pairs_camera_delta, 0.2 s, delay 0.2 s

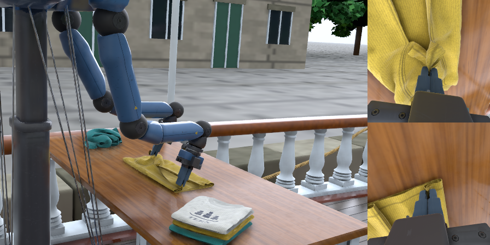R -11 235 1769, -37 93 -3, -76 -32 -57, 5. L -135 141 2059, -44 88 17, -89 -40 -23, 4. Base. Camera 612, 6 -98 -20

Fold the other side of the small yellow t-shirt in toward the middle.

R: position x=+5 y=+7 z=+5 rotation rx=-3.5 ry=-1.4 rz=+5.8 grip=+2 | L: position x=+13 y=+23 z=+12 rotation rx=-3.9 ry=+4.2 rz=+10.1 grip=-3 | base forward=+0 left=+0 turn_left=+0.0
